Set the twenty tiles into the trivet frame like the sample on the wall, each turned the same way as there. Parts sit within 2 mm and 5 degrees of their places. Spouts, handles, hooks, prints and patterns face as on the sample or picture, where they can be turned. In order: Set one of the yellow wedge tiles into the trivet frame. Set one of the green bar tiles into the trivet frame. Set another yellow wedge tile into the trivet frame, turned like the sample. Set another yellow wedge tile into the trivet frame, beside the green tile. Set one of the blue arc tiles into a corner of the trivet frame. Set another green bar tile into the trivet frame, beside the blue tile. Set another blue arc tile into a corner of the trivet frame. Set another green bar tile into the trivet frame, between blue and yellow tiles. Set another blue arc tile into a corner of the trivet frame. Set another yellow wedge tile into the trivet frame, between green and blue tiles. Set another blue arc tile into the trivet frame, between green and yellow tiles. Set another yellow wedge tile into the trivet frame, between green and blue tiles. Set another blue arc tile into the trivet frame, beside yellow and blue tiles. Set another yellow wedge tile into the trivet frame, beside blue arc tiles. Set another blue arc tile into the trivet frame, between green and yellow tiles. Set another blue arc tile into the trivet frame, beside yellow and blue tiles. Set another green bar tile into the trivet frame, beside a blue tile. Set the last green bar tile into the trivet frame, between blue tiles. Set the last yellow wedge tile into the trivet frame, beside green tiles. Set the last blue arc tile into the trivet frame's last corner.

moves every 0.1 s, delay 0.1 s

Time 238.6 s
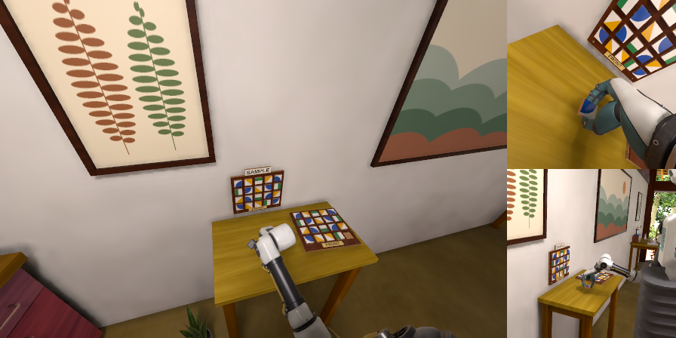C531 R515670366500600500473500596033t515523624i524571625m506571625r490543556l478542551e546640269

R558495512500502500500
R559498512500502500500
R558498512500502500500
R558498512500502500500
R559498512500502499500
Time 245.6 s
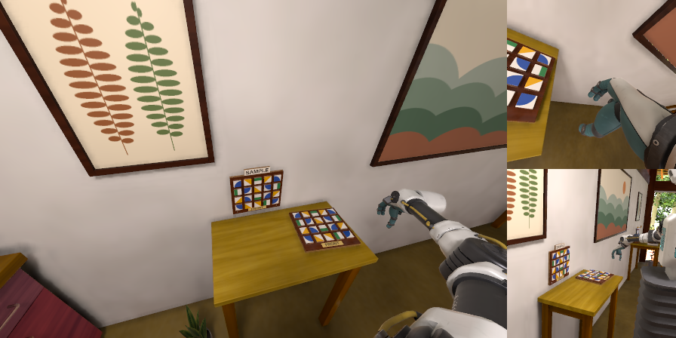C531 R648648385500600500520500598060t515509625i524584625m506585625r490540566l479539560e606582291

hold
hold
hold
hold
hold
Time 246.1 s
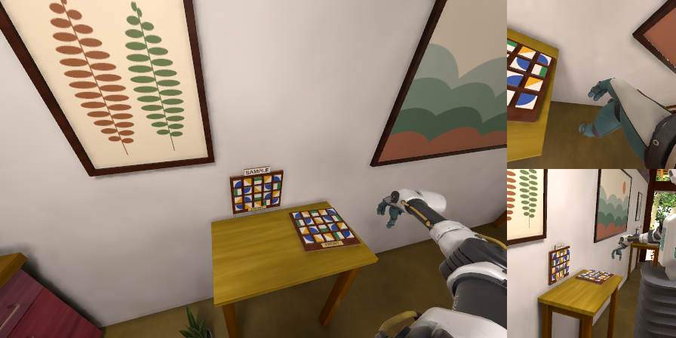C531 R648648385500600500520500598060t515509625i524584625m506585625r490540566l479539560e606582292

done
